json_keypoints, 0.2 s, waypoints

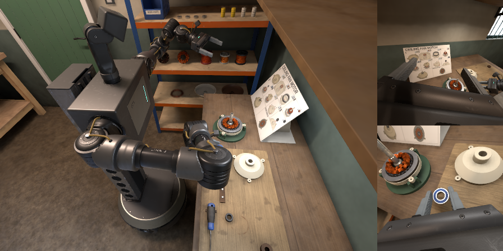R 497 -8 871, 65 36 -67, 48 -88 0, 39. L 454 393 1207, 89 -40 -22, -43 -89 -13, 110. Base. Camera 421 -573 1628, -10 68 -73, 99 10 -4
{"right": {"points": [418.9, -50.8, 951.1, 482.7, 18.1, 870.8, 511.0, -33.3, 870.8]}, "left": {"points": [347.1, 441.3, 1232.6, 426.0, 335.3, 1198.4, 482.1, 451.3, 1214.9]}, "base": [0.0, 0.0, 0.000]}

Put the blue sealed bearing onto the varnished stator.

{"right": {"points": [432.4, -14.6, 988.3, 498.0, 49.8, 907.4, 521.7, 6.8, 907.3]}, "left": {"points": [347.1, 441.8, 1232.4, 425.9, 335.8, 1198.2, 482.0, 451.8, 1214.8]}}
